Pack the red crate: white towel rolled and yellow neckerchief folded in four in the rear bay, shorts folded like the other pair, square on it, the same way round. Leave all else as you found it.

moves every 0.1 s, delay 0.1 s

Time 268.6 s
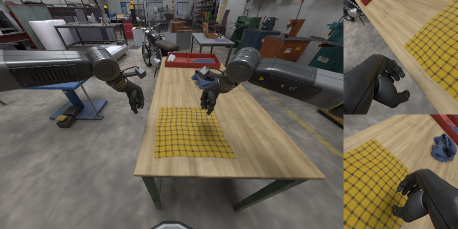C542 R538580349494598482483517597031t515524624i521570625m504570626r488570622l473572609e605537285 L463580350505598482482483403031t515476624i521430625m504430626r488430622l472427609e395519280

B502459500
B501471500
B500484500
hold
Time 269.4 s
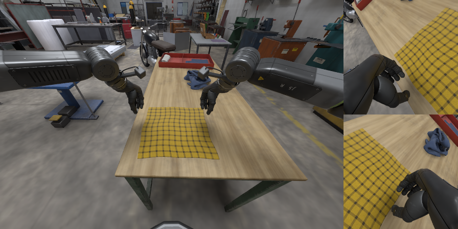C542 R539580349495598482483517597031t515524624i521570625m504570626r488570622l473572609e609537286 L463580350505598482481483403031t515476624i521430625m504430626r488430622l472427609e399519280

hold
hold
hold
hold
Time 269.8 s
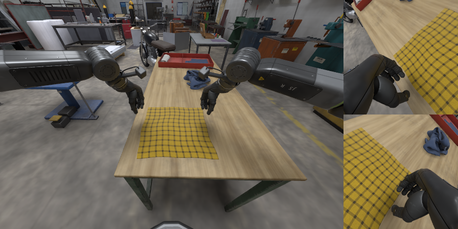C542 R539580349494598482483517597031t515524624i521570625m504570626r488570622l473572609e608537285 L463580350505598482481483403031t515476624i521430625m504430626r488430622l472427609e399519280

hold
R498499499499501502500
R495499498498503505500
R491499497497505508500e500500500
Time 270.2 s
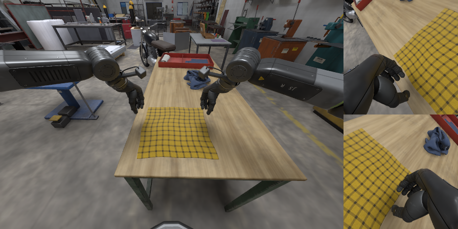C542 R538580349494598481484517597031t515524624i521570625m504570626r488570622l473572609e608537285 L463580350505598482481483403031t515476624i521430625m504430626r488430622l472427609e399519280

R487498496495508511500e500500500
R483497495493510515500e500500500
R481496496491513519500e500500500
R479493496490515522500e501499499
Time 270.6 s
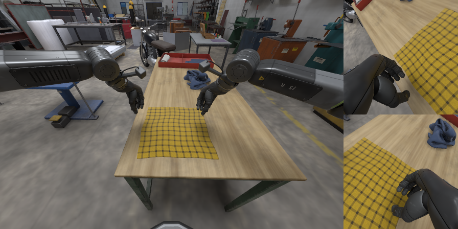C542 R532580347473593475492523597031t515524624i521570625m504570626r488570622l473572609e608537285 L463580350505598482482483403031t515476624i521430625m504430626r488430622l472427609e399519280

R476490497487518524500e500500500
R475488498484520526500e500500500
R475483501481523529500e500500500
R476479503479526531500e502502499
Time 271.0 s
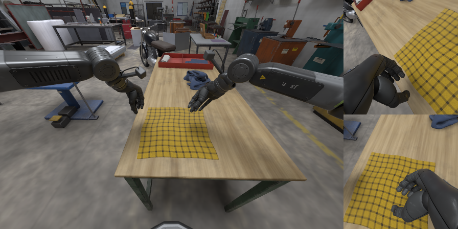C542 R522576346442576471504539592031t515524624i521570625m504570626r488570622l473572609e609537285 L463580350505598482481483403031t515476624i521430625m504430626r488430622l472427609e399519280

R479475507476528533500e502502499
R483472512472530535500e502499498
R488469518468531537500e501499499
R494469523465533539500e502502499
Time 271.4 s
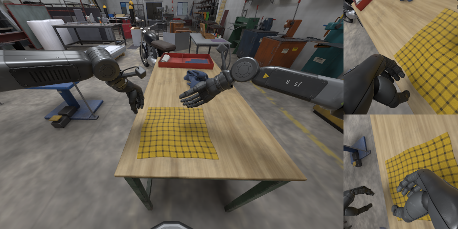C542 R512565350407532482511570570031t515524624i521570625m504570626r488570622l473572609e610537284 L463580350505598482481483403031t515476624i521430625m504430626r488430622l472427609e399519280

R501469528463533540500e502502499
R509470533460533541500e502500498
R517474536458534542500
R525480539455534545500
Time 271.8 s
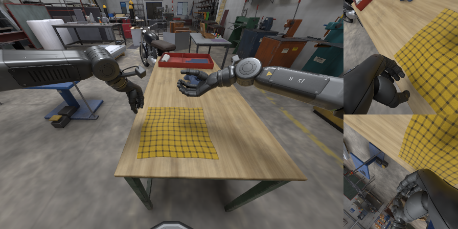C542 R512549365409474533479596519031t515524624i521570625m504570626r488570622l473572609e611537283 L463580350505598482481483403031t515476624i521430625m504430626r488430622l472427609e399519280

R531487542455534547500
R533493544455533549500
R530499542458531547500
R527506539462530545500
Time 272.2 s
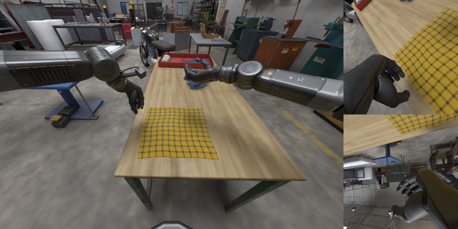C542 R527544385461468586424563488031t515524624i521570625m504570626r488570622l473572609e611538283 L463580350505598482482483403031t515476624i521430625m504430626r488430622l472427609e399519280

R525513535464529544500
R524521530465529543500e486502512
R523527524466529541500
R521532517467528538500
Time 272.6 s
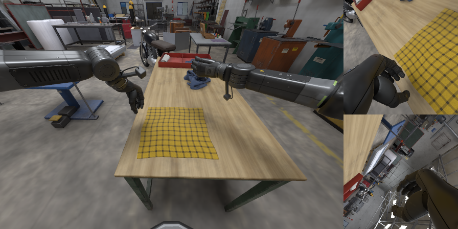C542 R539553400509509599400505508031t515524624i521570625m504570626r488570622l473572609e606537287 L463580349505598482482483403031t515476624i521430625m504430626r488430622l472427609e399519280

R518534511469528537500
R515536504470528535500
R511537499471527533500e486502510
R508535495473527530500e487499507
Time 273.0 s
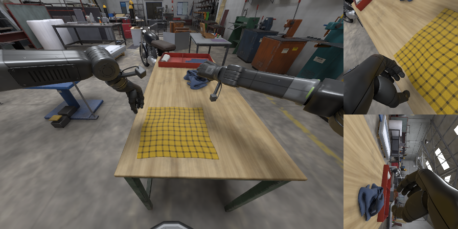C542 R546567403526553580416472546031t515524624i521570625m504570626r488570622l473572609e601538291 L463580349505598482482483403031t515476624i521430625m504430626r488430622l472427609e399519280

R504533491475526527500e486501509
R501531488477524524500e488501507
R498526486479522521500e488500507
R497523486481520518500e490501505
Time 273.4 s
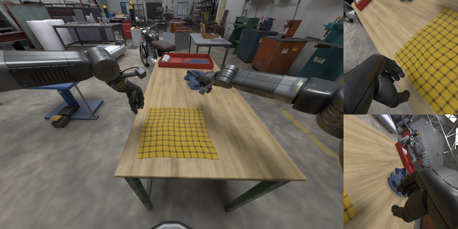C542 R548583399521587545452469582031t515524624i521570625m504570626r488570622l473572609e596538294 L463580350505598482482483403031t515476624i521430625m504430626r488430622l472427609e399519280

R496519485483518516500e491503506
R496516486485516514500e492502505
R495513487487513511500e492500504
R495510489489510508500e492500504
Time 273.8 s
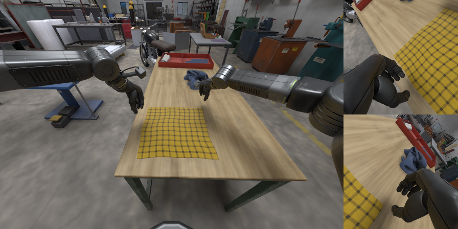C542 R546593392506599516484485598031t515524624i521570625m504570626r488570622l473572609e593538296 L463580349505598482481483403031t515476624i521430625m504430626r488430622l472427609e399519280

R497507491492508506500
R498504494494506504500
R498501496
R499499498499501501500
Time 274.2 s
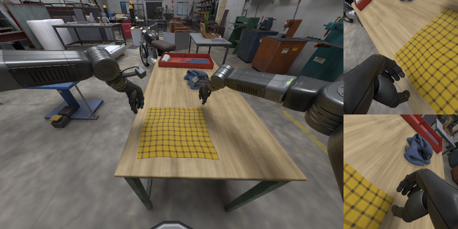C542 R545596389499600505494495600031t515524624i521570625m504570626r488570622l473572609e591538297 L463580349505598482481483403031t515476624i521430625m504430626r488430622l472427609e399519280

hold
hold
R500502499t500503500i500496500m500496500r500496500l500496500 L501506514503499500500t500497500i500503500m500504500r500503500l500503500
R500504500t501508498i500496499m500497499 L502512529505497501500t501493499m500503499l500504500
R500506501t500502500i500498500m500498500r500498500l500499500 L503517537506496501500t500499500i500501500m500502500l500502500
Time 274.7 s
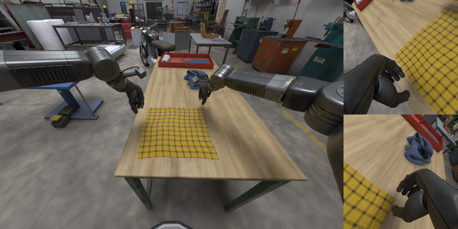C542 R545596389498600504495496600030t515524624i521569625m504569626r488569622l473571609e591538297 L463581351505598483482484403030t515475624i521431625m504431626r488431622l472428609e399520281

R501506502t500505499i500497499m500498499l500499500 L503517538506496501500t500495499i500503499m500502499l500502500e521508518
R501505501t501513497i499493499m500496499 L503516536507496501500t501487496i500508498m500505499e521510518
R500504500t500499500i500501500m500499500 L503515536507496501500t500499500i500501500m500501500e523512519
R500504500t500505499i500497500m500498500 L503516536507497501500t500495499i500503500m500502500
